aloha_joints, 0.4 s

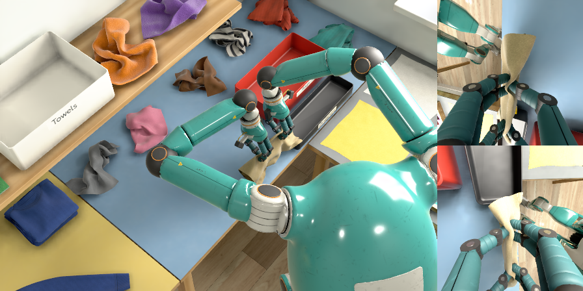R joints 149 17 -122 74 -33 73 26, 445 70 106, -23 -15 -96, -79 -55 27, 0, tips 0 -8 143, 12 7 145, -12 6 145. L joints 91 72 -52 124 -75 91 109, 385 160 103, -20 -16 -97, 79 56 -26, 0, tips 0 5 144, 12 -8 146, -12 -7 145. Torso joints 366. Base. Camera -578 480 1614, 56 -11 -82, -24 -97 -4
[1.586, 1.258, -0.913, 2.156, -1.310, 1.593, 1.894, 0.00, 0.000, 0.005, 0.144, 0.012, -0.008, 0.146, -0.012, -0.007, 0.145, 2.606, 0.295, -2.124, 1.296, -0.583, 1.281, 0.456, 0.00, 0.000, -0.008, 0.143, 0.012, 0.007, 0.145, -0.012, 0.006, 0.145, 0.366, 0.000, 0.000, 0.000]

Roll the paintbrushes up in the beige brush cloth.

[1.628, 1.211, -0.969, 2.248, -1.476, 1.622, 2.027, 0.00, 0.000, -0.003, 0.139, 0.012, 0.000, 0.143, -0.012, -0.001, 0.142, 2.647, 0.383, -2.123, 1.514, -0.722, 1.039, 0.574, 0.00, 0.000, 0.000, 0.139, 0.012, 0.000, 0.142, -0.012, 0.000, 0.142, 0.366, 0.000, 0.000, 0.001]
